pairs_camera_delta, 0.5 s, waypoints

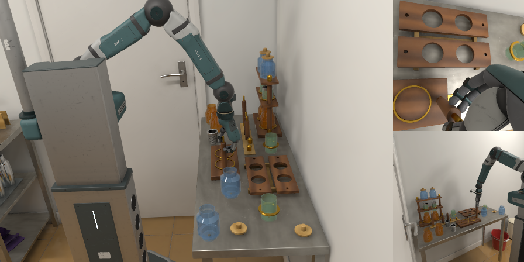R 109 53 1459, -34 57 75, 61 74 -28, 24, tips 13 27 124, 24 65 126, 5 65 124. Base. Camera 847, -9 -90 -43

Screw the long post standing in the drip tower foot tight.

position x=+0 y=+1 z=-1 rotation rx=+6.0 ry=+55.2 rz=+27.2 grip=-15 thumb thumb_x=+5 thumb_y=+16 thumb_z=-4 index index_x=-2 index_y=-8 index_z=-2 middle middle_x=+1 middle_y=-5 middle_z=-1 | base forward=+0 left=+0 turn_left=+0.0
